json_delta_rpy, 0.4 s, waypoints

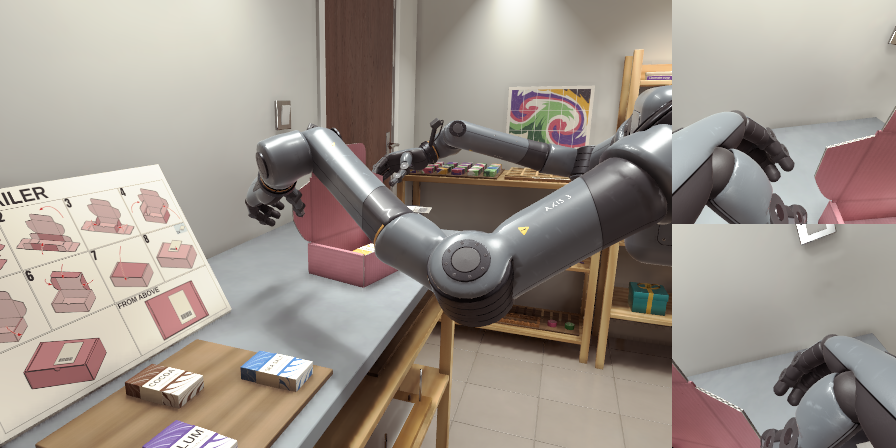R 672 -303 1030, 15 80 -58, 98 -19 -1, 35, tips 17 21 124, 26 72 125, 6 73 124, -15 73 120. L 709 112 1030, -4 -73 -68, -100 5 0, 35, tips 17 -22 123, 26 -73 125, 6 -73 124, -15 -73 121. Base. Camera 174 938 1240, 45 -86 -24, -89 -46 -1

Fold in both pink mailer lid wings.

{"right": {"position": {"x": -0.6, "y": -0.5, "z": 0.8}, "rotation": {"roll": 0.0, "pitch": -0.3, "yaw": -0.2}, "thumb": {"thumb_x": 0.1, "thumb_y": -0.1, "thumb_z": 0.0}, "index": {"index_x": 0.3, "index_y": -0.1, "index_z": 0.0}, "middle": {"middle_x": 0.0, "middle_y": 0.3, "middle_z": 0.1}, "ring": {"ring_x": -0.2, "ring_y": -0.1, "ring_z": 0.0}}, "left": {"position": {"x": 34.8, "y": -29.9, "z": 2.6}, "rotation": {"roll": -8.0, "pitch": 0.7, "yaw": -8.1}, "thumb": {"thumb_x": 0.1, "thumb_y": 0.3, "thumb_z": 0.0}, "index": {"index_x": 0.0, "index_y": 0.8, "index_z": 0.2}, "middle": {"middle_x": 0.0, "middle_y": 0.8, "middle_z": -0.2}, "ring": {"ring_x": -0.5, "ring_y": -0.6, "ring_z": 0.0}}, "base": {"forward": -0.1, "left": 0.0, "turn_left": -0.1}}
